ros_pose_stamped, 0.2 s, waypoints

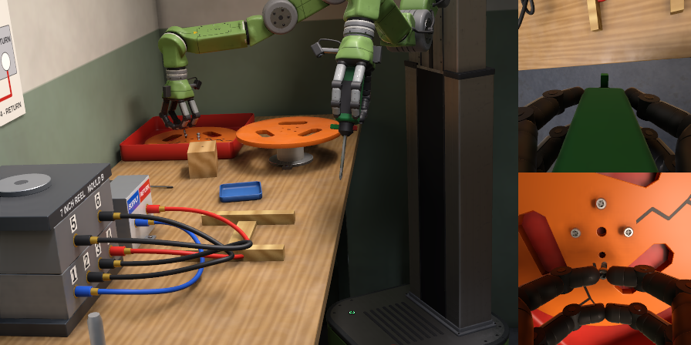R 568 -340 56, 5 3 -100, -49 87 0, 5, tips 19 -11 131, 18 9 131, -18 7 129, -18 -7 130. L 443 523 251, 31 28 -91, -56 -71 -42, 35, tips 19 25 146, 18 -26 146, -18 -25 146, -18 24 146. Base. Camera 1111 1886 617, -31 -90 -30, -93 35 -7
right_pose: {position: {x: 0.5681, y: -0.3397, z: 0.0555}, orientation: {x: -0.254, y: 0.967, z: 0.008, w: 0.028}}
right_gripper: {position: 0.0046}
right_thumb: {thumb_x: 0.0189, thumb_y: -0.0111, thumb_z: 0.1308}
right_index: {index_x: 0.0184, index_y: 0.0095, index_z: 0.1306}
right_middle: {middle_x: -0.0184, middle_y: 0.0065, middle_z: 0.1293}
right_ring: {ring_x: -0.0184, ring_y: -0.0067, ring_z: 0.1296}
left_pose: {position: {x: 0.4432, y: 0.5230, z: 0.2512}, orientation: {x: -0.920, y: 0.326, z: -0.103, w: 0.191}}
left_gripper: {position: 0.0347}
left_thumb: {thumb_x: 0.0188, thumb_y: 0.0247, thumb_z: 0.1459}
left_index: {index_x: 0.0184, index_y: -0.0260, index_z: 0.1459}
left_middle: {middle_x: -0.0184, middle_y: -0.0249, middle_z: 0.1458}
left_ring: {ring_x: -0.0184, ring_y: 0.0237, ring_z: 0.1458}
base: {forward: 0.0000, left: 0.0000, turn_left: 0.000}

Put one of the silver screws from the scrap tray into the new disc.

right_pose: {position: {x: 0.5577, y: -0.3155, z: 0.0917}, orientation: {x: -0.308, y: 0.951, z: 0.010, w: 0.027}}
right_gripper: {position: 0.0000}
right_thumb: {thumb_x: 0.0188, thumb_y: -0.0086, thumb_z: 0.1291}
right_index: {index_x: 0.0184, index_y: 0.0058, index_z: 0.1281}
right_middle: {middle_x: -0.0184, middle_y: 0.0052, middle_z: 0.1293}
right_ring: {ring_x: -0.0184, ring_y: -0.0053, ring_z: 0.1286}
left_pose: {position: {x: 0.4429, y: 0.5229, z: 0.2521}, orientation: {x: -0.920, y: 0.325, z: -0.103, w: 0.191}}
left_gripper: {position: 0.0201}
left_thumb: {thumb_x: 0.0179, thumb_y: -0.0111, thumb_z: 0.1281}
left_index: {index_x: 0.0204, index_y: 0.0229, index_z: 0.1169}
left_middle: {middle_x: -0.0164, middle_y: 0.0231, middle_z: 0.1169}
left_ring: {ring_x: -0.0164, ring_y: -0.0233, ring_z: 0.1168}
base: {forward: -0.0001, left: 0.0000, turn_left: 0.000}
